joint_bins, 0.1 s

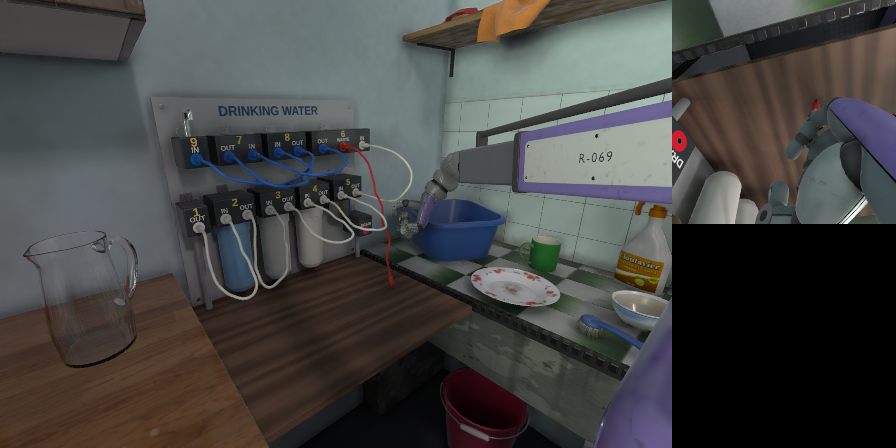R joints 35 81 211 41 -80 106, 736 -275 183, 75 62 -24, -32 2 -95, 9, tips 18 28 104, 18 67 105, 6 36 87, -9 31 79, -18 32 70. Torso joints 708. Base. Camera 128 370 462, 77 -56 -31, -60 -80 -3

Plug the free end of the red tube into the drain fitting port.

128 125 121 130 129 145 26 128 128 128 128 128 128 128 128 128 128 128 128 128 128 128 128 128 128 128
